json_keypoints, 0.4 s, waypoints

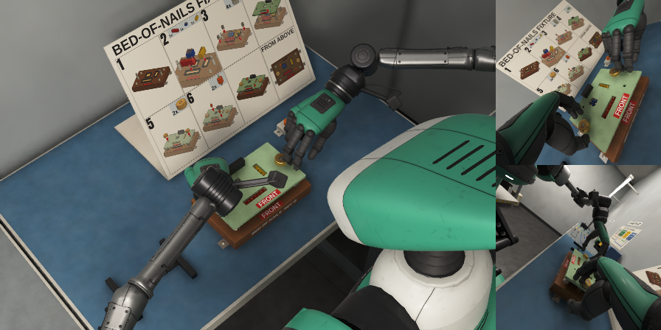R 410 -184 62, 3 38 -93, 7 92 38, 38, tips 15 20 124, 24 73 126, 6 73 125, -10 40 66, -21 39 60. L 453 5 82, 4 -4 -100, -81 58 -6, 38, tips 15 -20 124, 24 -73 125, 6 -73 126, -10 -40 66, -22 -39 59. Camera -102 498 1156, 42 -43 -80, -73 -68 -1
{"right": {"points": [406.1, -229.3, 173.5, 407.4, -211.0, 51.5, 411.8, -157.4, 73.4], "thumb": [15.1, 20.1, 124.2], "index": [23.8, 72.9, 125.6], "middle": [6.2, 73.4, 125.4], "ring": [-10.0, 39.9, 66.0], "little": [-21.5, 39.2, 59.9]}, "left": {"points": [447.6, 9.8, 201.3, 429.1, 22.3, 79.9, 476.4, -11.3, 83.1], "thumb": [15.2, -20.1, 124.3], "index": [23.8, -73.2, 125.3], "middle": [6.2, -73.3, 125.5], "ring": [-9.8, -40.2, 65.7], "little": [-21.6, -39.3, 59.4]}}

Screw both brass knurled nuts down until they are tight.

{"right": {"points": [409.7, -228.9, 172.0, 410.8, -211.7, 49.7, 415.9, -157.0, 71.7], "index": [24.2, 72.9, 125.7], "middle": [4.4, 75.9, 126.2], "ring": [-10.0, 39.9, 66.1], "little": [-20.8, 39.0, 59.1]}, "left": {"points": [448.4, 10.6, 198.6, 430.0, 22.9, 77.1, 477.2, -10.9, 80.5], "thumb": [15.4, -20.0, 124.3], "index": [23.8, -73.1, 125.3], "middle": [6.0, -72.8, 125.3], "ring": [-9.8, -40.2, 65.6], "little": [-21.2, -39.4, 58.7]}}
